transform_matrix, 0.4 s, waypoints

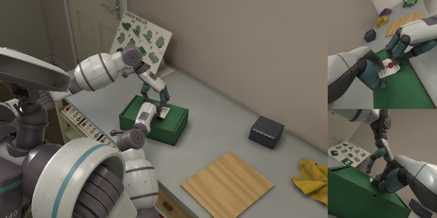R 712 -36 117, 75 2 -66, 66 1 75, 0, tips 22 50 152, 30 64 154, 6 67 154. L 778 2 123, -1 5 -100, -23 97 6, 37, tips 21 -30 153, 30 -87 155, 6 -87 154. Base. Camera -271 -556 1059, 70 34 -63, 45 -89 2
right matrix: -0.020 0.659 0.752 0.712 1.000 0.006 0.022 -0.036 0.010 0.752 -0.659 0.117; gripper: 0.000; thumb: 0.022 0.050 0.152; index: 0.030 0.064 0.154; middle: 0.006 0.067 0.154
left matrix: -0.974 -0.227 -0.011 0.778 -0.227 0.972 0.054 0.002 -0.002 0.055 -0.998 0.123; gripper: 0.037; thumb: 0.021 -0.030 0.153; index: 0.030 -0.087 0.155; middle: 0.006 -0.087 0.154
base: 0.000 0.000 0.000

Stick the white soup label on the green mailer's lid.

right matrix: -0.029 0.687 0.726 0.712 1.000 0.012 0.028 -0.035 0.011 0.727 -0.687 0.115; thumb: 0.023 0.067 0.146; index: 0.029 0.049 0.148; middle: 0.006 0.061 0.151
left matrix: -0.974 -0.227 -0.008 0.776 -0.227 0.972 0.052 0.000 -0.004 0.052 -0.999 0.090; index: 0.030 -0.086 0.155; middle: 0.006 -0.086 0.154
